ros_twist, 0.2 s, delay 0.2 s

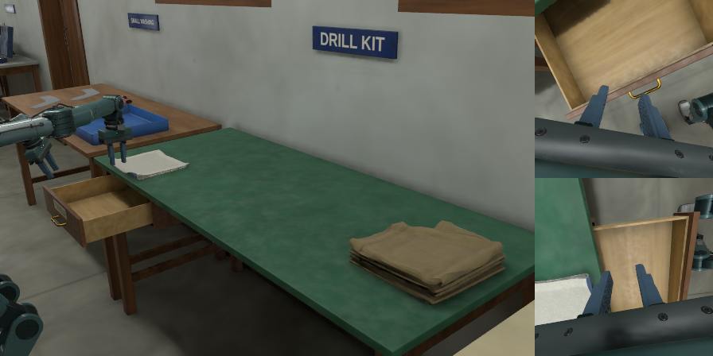R 591 -89 911, -4 -1 -100, -100 -9 4, 33. L 405 90 870, 37 1 -93, -62 -74 -25, 43. Base. Camera -115 -1901 1519, 57 74 -35, 79 -62 -4

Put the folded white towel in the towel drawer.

right_twist: {linear: {x: 0.000, y: 0.000, z: 0.000}, angular: {x: 0.00, y: 0.00, z: 0.00}}
right_gripper: {position: 0.033}
left_twist: {linear: {x: 0.053, y: -0.014, z: 0.083}, angular: {x: -0.17, y: 0.23, z: 0.42}}
left_gripper: {position: 0.046}
cmd_vel: {linear: {x: 0.000, y: 0.000}, angular: {z: 0.00}}
